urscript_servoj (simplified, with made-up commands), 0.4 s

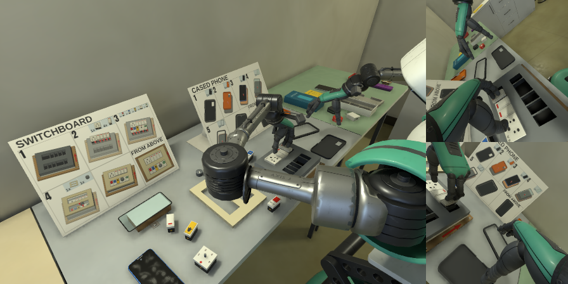R joints 128 84 -115 130 75 -56 31, 469 -248 125, 0 0 -100, 94 34 0, 96, tips 15 -12 123, 21 106 124, 4 106 125, -13 107 122, -28 104 102. L joints 95 35 -85 102 94 -62 -17, 473 -12 88, -3 9 -100, -14 99 10, 56, tips 15 -11 124, 24 -82 125, 6 -81 125, -10 -40 66, -21 -39 59. Torso joints 179. Camera 17 612 633, 67 -47 -58, -59 -81 -2
right: servoj([2.2346, 1.4736, -2.0087, 2.2686, 1.3065, -0.9771, 0.5325])
right: rq_move(0)
right: set_thumb([0.015, -0.012, 0.123])
right: set_index([0.021, 0.106, 0.124])
right: set_middle([0.004, 0.106, 0.125])
right: set_ring([-0.013, 0.107, 0.122])
right: set_little([-0.028, 0.104, 0.102])
left: servoj([1.6529, 0.6125, -1.4770, 1.7842, 1.6461, -1.0880, -0.3012])
left: rq_move(107)
left: set_thumb([0.015, -0.011, 0.124])
left: set_index([0.024, -0.082, 0.125])
left: set_middle([0.006, -0.081, 0.125])
left: set_ring([-0.010, -0.040, 0.066])
left: set_little([-0.021, -0.039, 0.059])
set_torso([0.179])

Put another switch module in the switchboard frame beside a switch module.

right: servoj([2.2338, 1.4701, -2.0089, 2.2633, 1.3091, -0.9754, 0.5304])
left: servoj([1.6191, 0.6082, -1.4965, 1.7765, 1.6123, -1.0609, -0.3083])
left: rq_move(106)
left: set_index([0.023, -0.082, 0.125])
left: set_middle([0.006, -0.083, 0.125])
